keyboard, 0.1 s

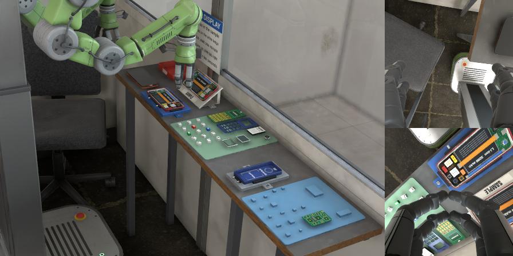R 14 851 1796, 0 100 0, 16 0 99, 0, tips 18 -8 145, 18 7 144, -18 8 145, -18 -8 145. L -294 883 2172, 0 100 0, 57 0 -82, 126, tips 18 74 147, 18 -74 147, -18 -74 147, -18 74 147. Base. Camera 961, 2 49 87, 100 -5 0

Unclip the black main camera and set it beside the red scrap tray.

R> a1 w1 e4 z5 thumb 0 -3 2 index 0 5 3 middle 0 4 3 ring 0 -4 3
